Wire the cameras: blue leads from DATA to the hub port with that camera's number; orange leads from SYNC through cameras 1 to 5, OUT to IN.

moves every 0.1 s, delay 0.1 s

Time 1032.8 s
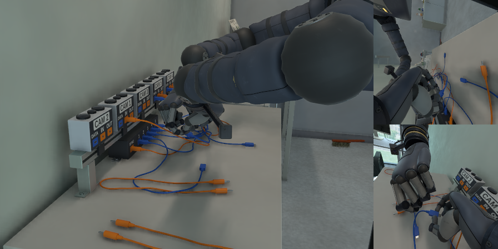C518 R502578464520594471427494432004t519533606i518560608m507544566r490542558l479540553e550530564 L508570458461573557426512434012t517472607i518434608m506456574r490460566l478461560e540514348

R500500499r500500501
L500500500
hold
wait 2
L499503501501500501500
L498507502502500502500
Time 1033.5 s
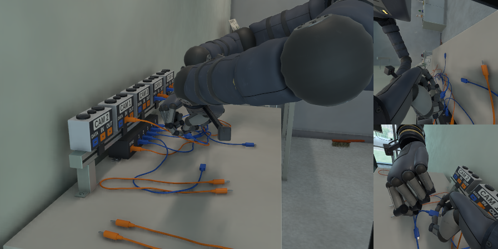C518 R501578464519594471425495434004t519533605i518560608m507544566r490542559l479540553e549529564 L508570458461572557426512434012t517472607i518434608m506456574r490460566l478461560e540514348

L497511504503499503500
L496513505504498504500
L496514505504498504500
L497513505504499504500t500499500
L498510504503499503500t500497499i500503499m500500499r500500499l501500499
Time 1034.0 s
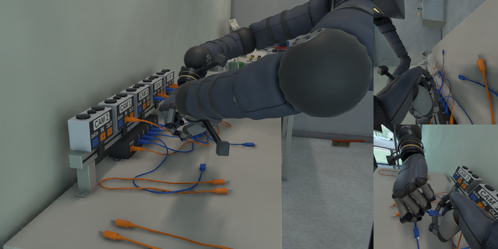C518 R501578464519594471425495434004t519533605i518560608m507544566r490542559l479540553e549529564 L506576460456566560427512433012t517472607i518434608m506456574r490460566l478461560e540519350

L498507502502499502500t500498500i500503500m499500500r499500500l501500500
L499503501t500498499i500502499r500500499l500500499
Lt500499500i500501500m500500501r500500501l500500501
Lt500499499i500502499m501500500r500500499l500500499
Lt500501500i500499500r500500501l501500500
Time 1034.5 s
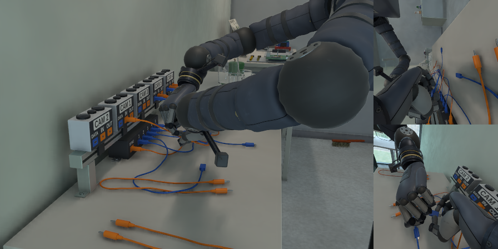C518 R501578464519594471425495434004t519533605i518560608m507544566r490542559l479540553e549529564 L505578461453563562427512433007t517469606i518437607m507456574r490460566l479461559e540521350

L500500500t500497501i500503501
Lt500499500i500501500r500499500
L500500501t501497499i501504499m499500497r500500497l500500498
Lt500501500i500501500m499500500r500500499l499500500
Lt500499500i500502500m499500500l500500499
Lt500499501i500500501m500500502r500500502l500500501
L500499500t500499500i500502500m500500501r500500501
L499499501i500501500
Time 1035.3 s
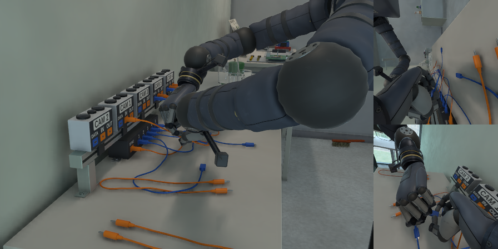C518 R501578464519594471425495434004t519533605i518560608m507544566r490542559l479540553e549529564 L505578461453563562427512433003t518466606i518440608m506457574r490460566l478461559e540521350

L498499502
hold
hold
Lt500497500i500504500
Lt500496500i500505500
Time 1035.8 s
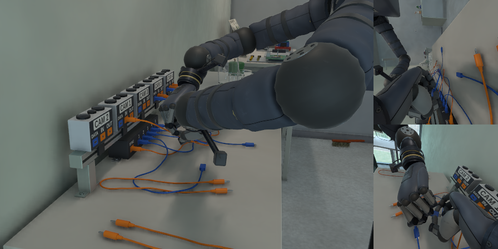C518 R501578464519594471425495434004t519533605i518560608m507544566r490542559l479540553e549529564 L504578462453563562427512433002t518466606i518441608m506457574r490460566l478461559e539521351

Li501505500
Lt500497500i501505500
Lt500501500i500501499
Lt500498498i500504497m500500498r500499498l501500499
Lt501496498i501505497m500500497r500500497l501500497
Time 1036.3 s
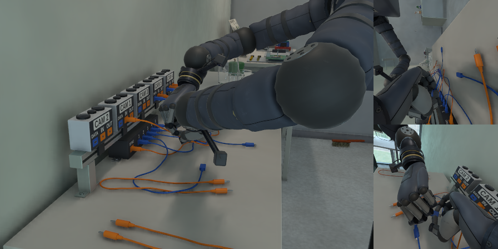C518 R501578464519594471425495434004t519533605i518560608m507544566r490542559l479540553e549529564 L504578462453563562427512433000t517464606i519445608m506457573r490460565l479461559e539521351

Lm500500497r500500497
Lm500500497r500500497l501500497
Lm500500497r500500497
Lt500496498m500500497r500500497l500500498
Ri500498499 Li500505498m500500497r500500497l500500498
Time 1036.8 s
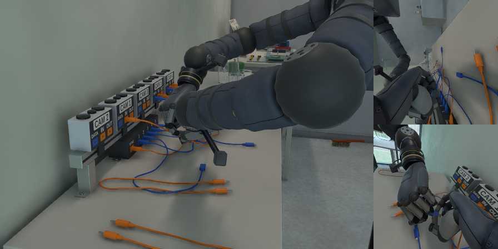C518 R501578464519594471425495434004t519533605i518560608m507544566r490542559l479540553e549529564 L504578462453563562427512433000t518463606i519446608m506457568r490460561l479461555e539521351

Ri500499500 Lm500500497l500499498
Rt500499500i500501500 Lm500500497r500499497l500499498
Rt500497501i500502500
Rt500496501i500503500 Lm500499498l500499499
Rt500495500i500504500 Lt501495498r499499499l500499499
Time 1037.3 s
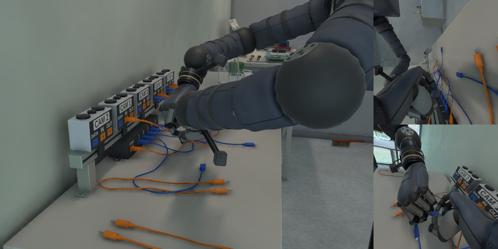C518 R501578464519594471425495434008t519531606i518562608m507544566r490542559l479540553e549529564 L504578462453563562427512433000t517463606i519446608m506456564r490459557l479460552e539521351

Rt499495501i499507500m500499504r500499503l500499502
Rt498496500m500500506r500499505l500498503
Ri499503499m500500506r500499505 Li501505497m500499499r500498499l500499499
Rm500500504r500499503l501499502
Rm500500503r500500502
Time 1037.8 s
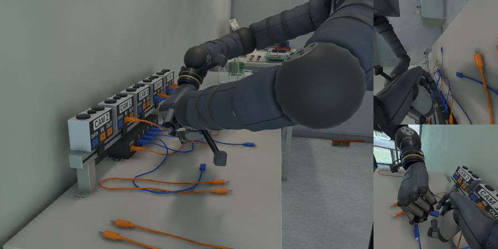C518 R501578464519594471425495434016t517525606i517569607m507544573r490540565l479538556e549529564 L504578462453563562427512433000t517463606i519446608m506455562r490457556l478458551e539521351

Rl500500502
R500499502r500500501
R500492509501500500500
R501484518502500501500l500500501
R504481534502500502500
R508482547503500502500l500501501 L500499500500499500500
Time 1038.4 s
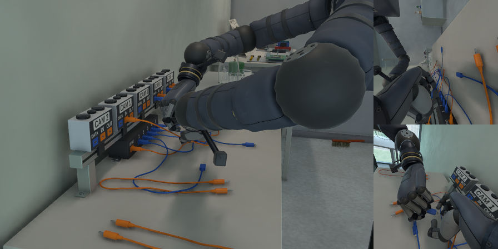C518 R502574469518595473425495434016t517525606i517569607m507544574r490540566l479538558e552525571 L504578462453563562427512433000t517463606i519446608m506455562r490457556l478458551e539521351

R510484555503500501500 L499497499499494500500
R511487554503500501500 L497495496498489499500
R510491545503500501500e526486529 L492492497498486498500
R508494535502500501500e522488522 L487490500498486497500e492483500
R506496531502500501500 L484490501498486497500e487480504
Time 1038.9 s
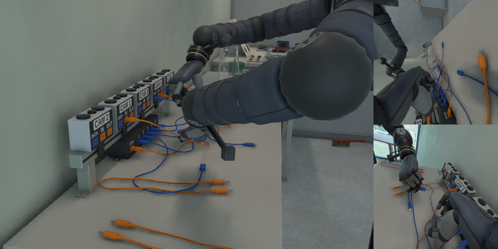C518 R506567496515596478425496434016t517525606i517569607m507544574r490540566l478539559e566518588 L502576461445566552439511421000t517463606i519446608m506455562r490457556l478458551e538516350

R506497529502500501500 L483492501499486497500e488481504
R506497526502500500500 L485493503500488497500
R506497523502500500500 L487494504499491498500
R505498522 L487495503499491498500
R505498522501500501500 L486495502499490498500
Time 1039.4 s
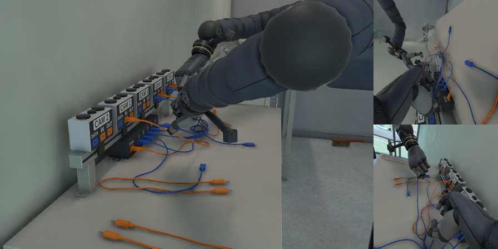C518 R509565510513597481425497434016t517525606i517569607m507544574r490540566l478539559e576515595 L493572462439569538457512410000t517463606i519446608m506455562r490457556l478458551e534513352

R507498527502500501500 L480496504499489498500
R509497538503500501500 L470498507499486497500
R510497541503500501500 L468501507500486497500
R508498533503500501500 L476504505500490498500
R505499520502500501500 L486505503
